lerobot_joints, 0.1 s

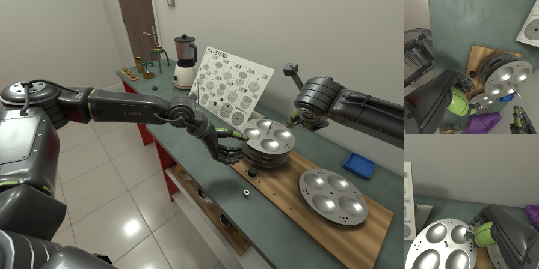R joints 96 28 -91 95 52 -89 124, 603 -105 193, 31 26 -91, 66 -76 1, 4, tips 15 34 125, 16 61 125, 7 44 64, -10 41 57, -22 41 51. L joints 96 50 -103 115 -84 38 -8, 481 38 164, 34 -92 -17, 5 -16 99, 35, tips 14 -22 125, 21 -72 126, 4 -72 126, -12 -72 121, -27 -75 109. Torso joints 431. Base. Camera 102 29 545, 68 25 -69, 34 -94 0
{"right_j1.pos": 96.0, "right_j2.pos": 27.7, "right_j3.pos": -91.3, "right_j4.pos": 94.9, "right_j5.pos": 51.9, "right_j6.pos": -89.4, "right_j7.pos": 124.2, "right_grip.pos": 4, "right_thumb_x.pos": 14.9, "right_thumb_y.pos": 33.7, "right_thumb_z.pos": 124.6, "right_index_x.pos": 15.5, "right_index_y.pos": 60.9, "right_index_z.pos": 125.2, "right_middle_x.pos": 6.8, "right_middle_y.pos": 44.1, "right_middle_z.pos": 63.6, "right_ring_x.pos": -9.6, "right_ring_y.pos": 41.0, "right_ring_z.pos": 56.5, "right_little_x.pos": -21.7, "right_little_y.pos": 41.2, "right_little_z.pos": 51.1, "left_j1.pos": 96.3, "left_j2.pos": 49.5, "left_j3.pos": -103.1, "left_j4.pos": 114.6, "left_j5.pos": -84.4, "left_j6.pos": 37.6, "left_j7.pos": -8.2, "left_grip.pos": 37, "left_thumb_x.pos": 14.5, "left_thumb_y.pos": -21.6, "left_thumb_z.pos": 125.0, "left_index_x.pos": 21.0, "left_index_y.pos": -72.0, "left_index_z.pos": 125.5, "left_middle_x.pos": 3.7, "left_middle_y.pos": -71.9, "left_middle_z.pos": 125.9, "left_ring_x.pos": -12.1, "left_ring_y.pos": -72.2, "left_ring_z.pos": 121.3, "left_little_x.pos": -27.3, "left_little_y.pos": -74.6, "left_little_z.pos": 109.0, "t1.pos": 430.7, "forward.pos": 0.0, "left.pos": 0.0, "turn_left.pos": 0.0}

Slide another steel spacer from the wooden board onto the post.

{"right_j1.pos": 97.8, "right_j2.pos": 22.8, "right_j3.pos": -91.1, "right_j4.pos": 93.1, "right_j5.pos": 53.8, "right_j6.pos": -92.6, "right_j7.pos": 126.7, "right_grip.pos": 0, "right_thumb_x.pos": 16.0, "right_thumb_y.pos": 46.5, "right_thumb_z.pos": 120.6, "right_index_x.pos": 17.4, "right_index_y.pos": 49.2, "right_index_z.pos": 121.4, "right_middle_x.pos": 6.8, "right_middle_y.pos": 45.1, "right_middle_z.pos": 62.8, "right_ring_x.pos": -10.6, "right_ring_y.pos": 43.0, "right_ring_z.pos": 55.7, "right_little_x.pos": -21.4, "right_little_y.pos": 41.3, "right_little_z.pos": 50.9, "left_j1.pos": 96.5, "left_j2.pos": 49.5, "left_j3.pos": -103.0, "left_j4.pos": 114.6, "left_j5.pos": -84.3, "left_j6.pos": 37.8, "left_j7.pos": -8.2, "left_grip.pos": 37, "left_thumb_x.pos": 14.6, "left_thumb_y.pos": -21.3, "left_thumb_z.pos": 125.0, "left_index_x.pos": 20.8, "left_index_y.pos": -71.3, "left_index_z.pos": 125.5, "left_middle_x.pos": 3.7, "left_middle_y.pos": -71.7, "left_middle_z.pos": 125.8, "left_ring_x.pos": -12.1, "left_ring_y.pos": -71.8, "left_ring_z.pos": 121.3, "left_little_x.pos": -27.0, "left_little_y.pos": -74.8, "left_little_z.pos": 108.9, "t1.pos": 428.3, "forward.pos": -0.1, "left.pos": 0.0, "turn_left.pos": 0.0}
